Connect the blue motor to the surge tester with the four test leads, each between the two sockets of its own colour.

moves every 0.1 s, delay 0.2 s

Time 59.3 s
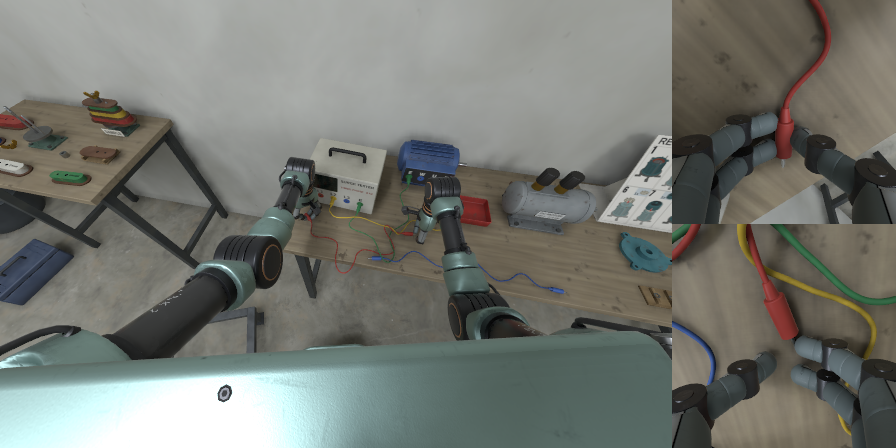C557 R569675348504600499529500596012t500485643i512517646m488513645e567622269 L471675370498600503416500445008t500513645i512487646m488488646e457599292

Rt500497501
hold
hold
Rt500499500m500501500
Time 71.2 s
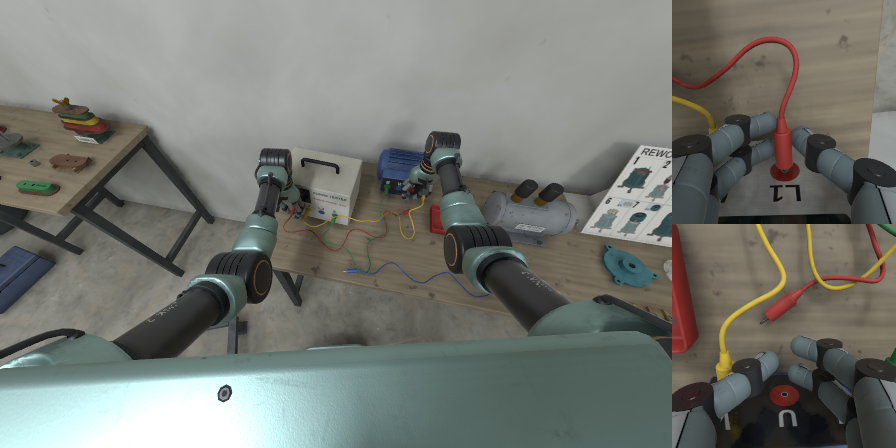C557 R565662381493600507401492514007t500487645i512513647m488510646e564601297 L458665368501600502407500537010t500513646i512487646m488486647e451606286

R501497505501500500500t500504500i500495500m500496500 L501497504t500481492i500510495m500514496
R502496510502500500500t500504500i500495500 L502496508501500499500t500473486i500517491m500520492
R503495515502501499500t500506498i500495498m500495498 L504496512502500499500t500473485i500520490m500522490
R503496515502501499500t500515492i500488494m500488494 L504495513503500499500m500522489
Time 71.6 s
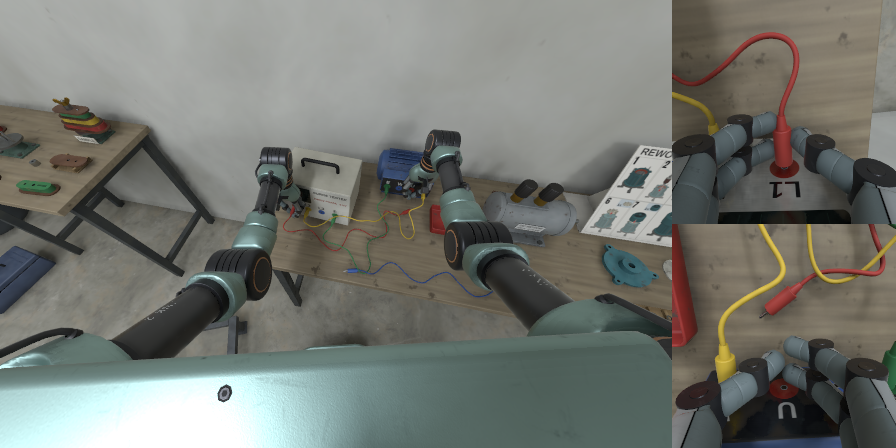C557 R566661383493599507401492514000t500492645i512507647m488505647e564600299 L459665369501600502407500537007t500512645i512488647m488487646e451605288

R503496515503500499500t500523486i500482490m500481490 L504495513m500522490
R504495516t500517491i500487494m500485493 L505495513
R504495514t500508496i500492497m500490496 L504495512
R503497506502501500500t500501499i500498499m500495498 L503496506501500500500
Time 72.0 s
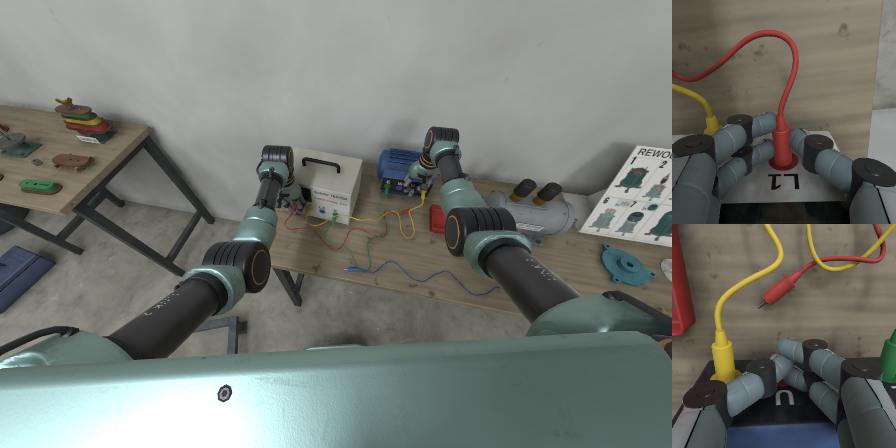C557 R567661388494600507401493513000t500499643i512503645m488503646e565594305 L460665373501600503407500537006t500511645i512488646m488487646e451603293

R501500498501501501500t500497501i500501501m500499500 L501498500500500500500
R500501493500500501500 L500499497
R500501491499500500500 L500499496499499500500
R499500492 L500499496
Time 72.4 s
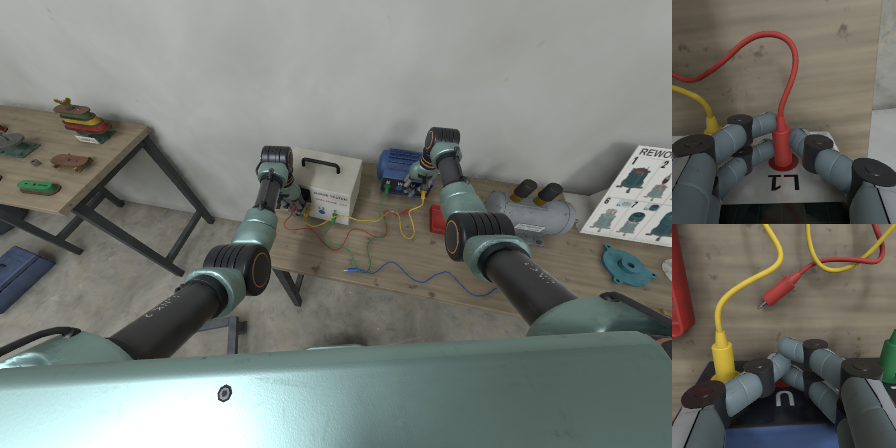C557 R566661385493599508401492514000t500496644i512504646m488504646e564596302 L459665370501600502407500537006t500511645i512488646m488487647e451604290

Rm500498499
hold
hold
hold
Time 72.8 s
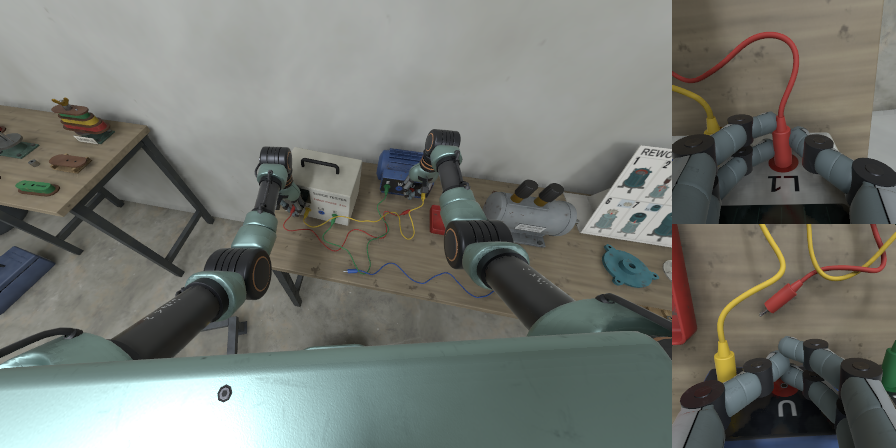C557 R566661382493600507401492514000t500495644i512504646m488504646e564599299 L459665369501600503407500536006t500511645i512488646m488487647e451605288

hold
R500498497
hold
Ri500499499
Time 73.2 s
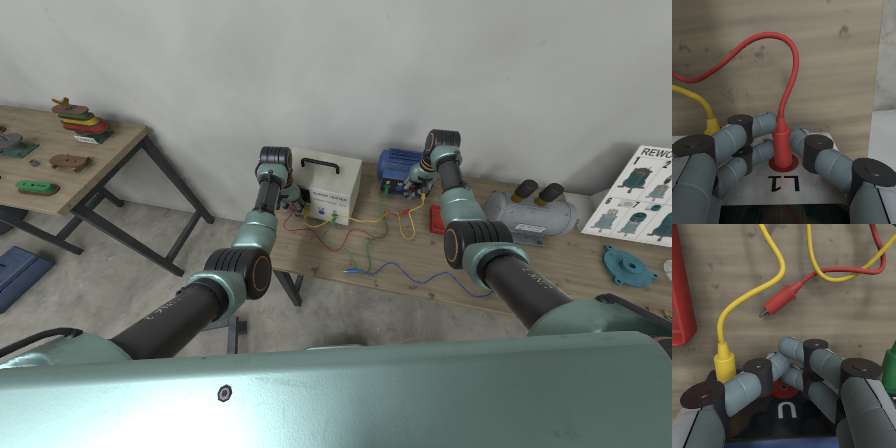C557 R566661382493600507401492514000t500495644i512504646m488504646e564600298 L459665369501600503407500536006t500511645i512488646m488487647e451605288

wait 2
R498497492498510496500 L500499497t500477487i500517492m500520491
R496497487496520493500 L500499498t500488494i500508496m500510496
R494499484496525495500 Lt500503499i500498499m500499499
R493501483497529498500t500501500i500499500 L500498498t500508500i500494500m500495500
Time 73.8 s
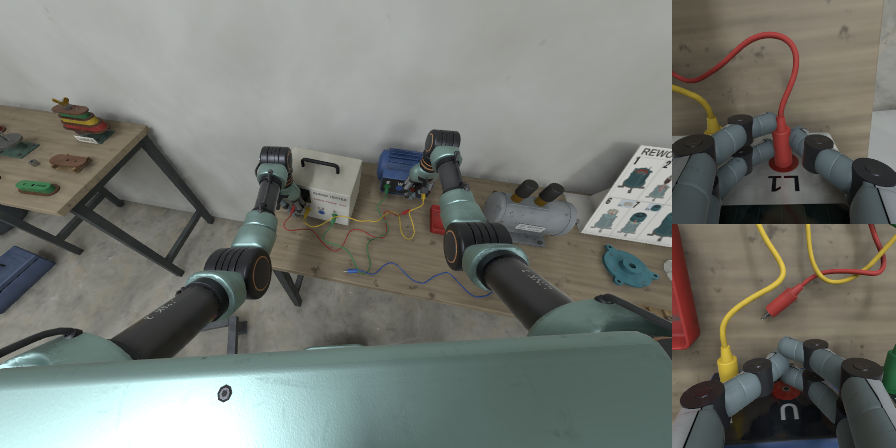C557 R566661382494600506402493516000t500495644i512504646m488503646e563601297 L459665369501600502407500536006t500511645i512488646m488487646e451605288

R494504487498531501500 Lt500508501i500494501m500494500
R495507493498531502500 Lt500507501i500495501
R497509497498530502500 Lt500502500i500498500m500498500
R499511499499526501500 L499499500
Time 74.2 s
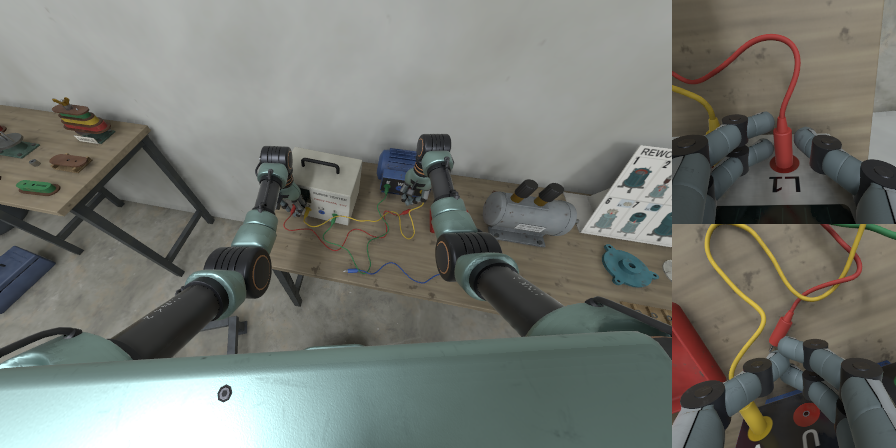C557 R563662375501600501418500558000t500495644i512504646m488504646e561605295 L459665369501600502407500536017t500518645i512484646m488484646e451605288

R500510498499518501500t500497500i500503500m500502500 Lt500499500
R500508498499511502500t500490501i500509501m500509501
R500504498t500486501i500513501m500514500
Rt500488501i500511501
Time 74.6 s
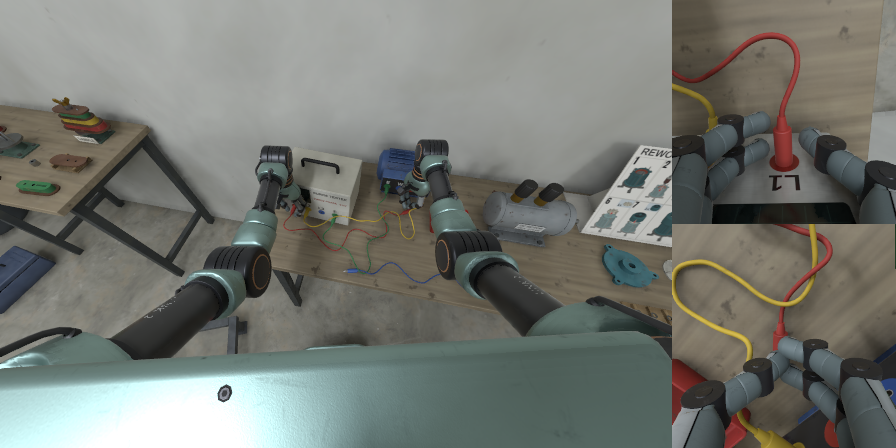C557 R562667374499600499445500584000t500495644i512504646m488504646e561604295 L459665369501600502407500536021t500520645i512482646m488481646e451604288

Ri500507500
R500499499500500500500
hold
Rt500499500
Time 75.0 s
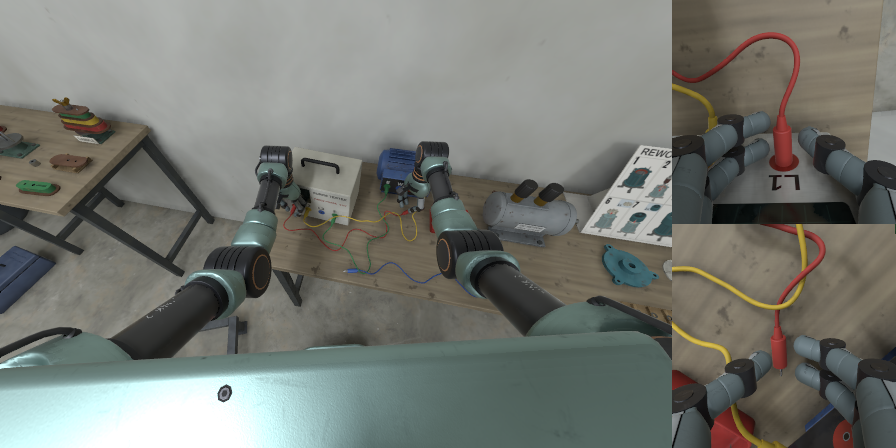C557 R562668374497600498448500586018t500482645i512516647m488517646e561604296 L459665369501600502407500536021t500519645i512482646m488481646e451604288

hold
Rt500501500
Rt500501500
R500499500
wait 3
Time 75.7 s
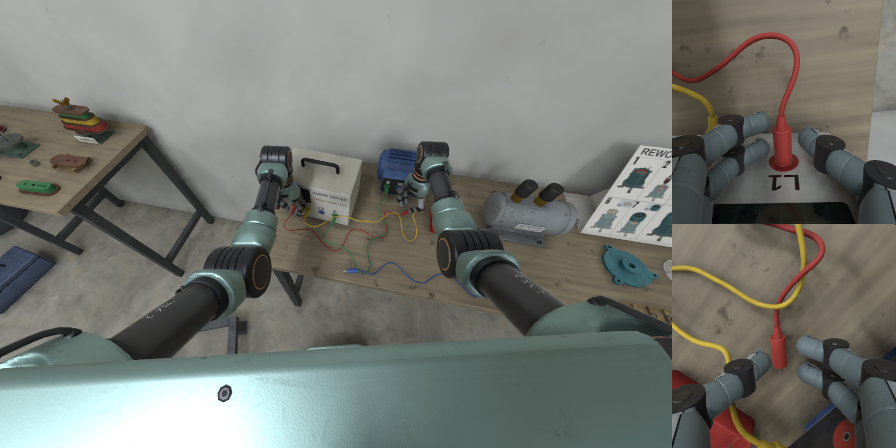C557 R563668375497600498449500586019t500481645i512518647m488518646e561603296 L459665369501600502407500536021t500519645i512482646m488481646e451604288

R501501496t500499500
R502505495
R501510495
R500512497
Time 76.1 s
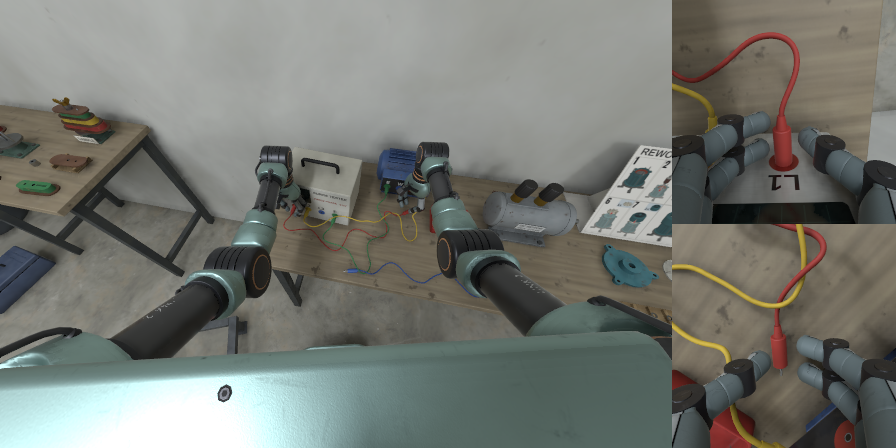C557 R563669374497600498448500586020t500481645i512518647m488518646e561603296 L459665369501600502407500536021t500519645i512482646m488481646e451604288

R500511498
R500507499t500504500i500496500m500496500
R499504499t500505500i500495500m500495500
R499502499t500505500i500495500
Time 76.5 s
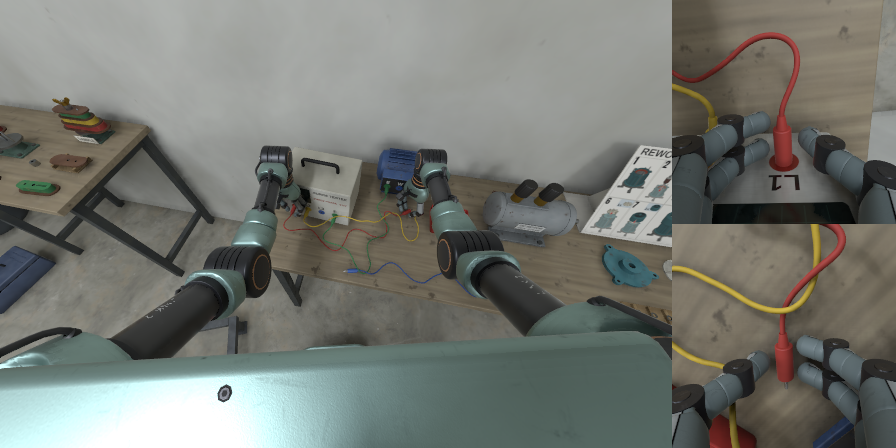C557 R563674373497600498448500586020t500481645i512518647m488518646e561604295 L459665369501600502407500536021t500519645i512482646m488481646e451604288

Rt500505500i500495500m500495500
Rt500499500i500499500m500495500
Rt500502499i500498499m500499499
Rt500508497i500493497m500495498
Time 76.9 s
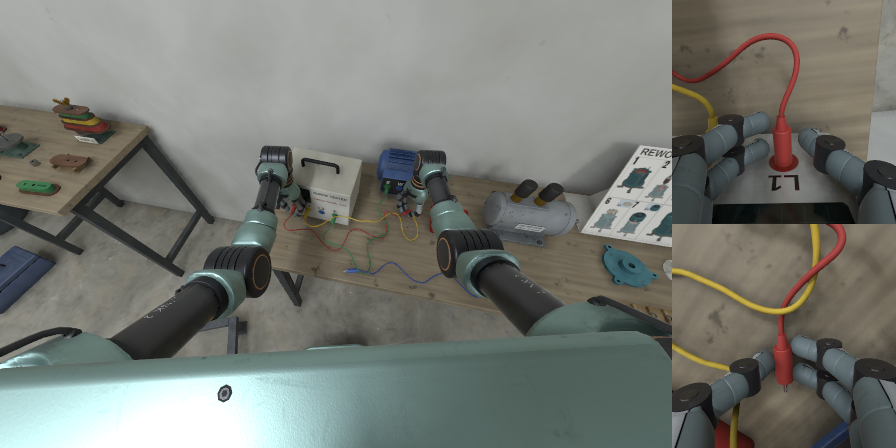C557 R563675374497600498448500586011t500485646i512513647m488513647e561603296 L459665370501600502407500536021t500519645i512482646m488481646e451604289

R500499497t500514495i500489496m500491497
R500492498500499500500t500517493i500487495m500488496
R500483499501497500500
R501473500502491501500
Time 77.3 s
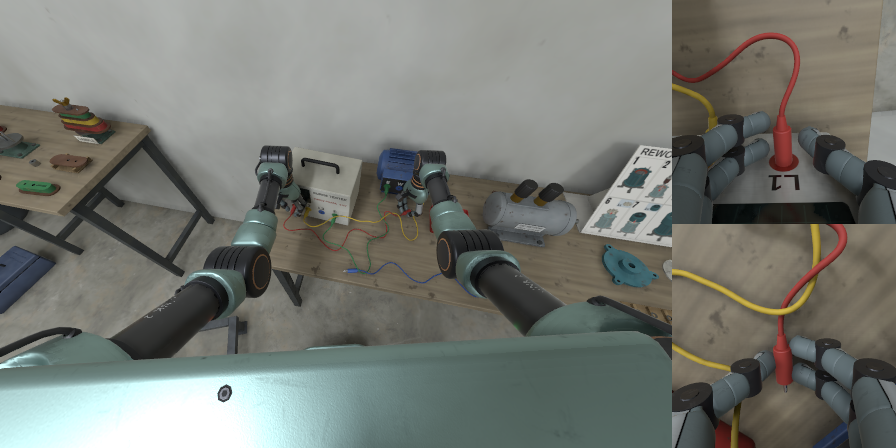C557 R563675374497600498448500586009t500486645i512512647m488513646e561603296 L459665370501600502407500536021t500519645i512482646m488481646e451604289

R501468501503484501500
R502472502505478502500
R502480503505474503500
R502488504505472504500
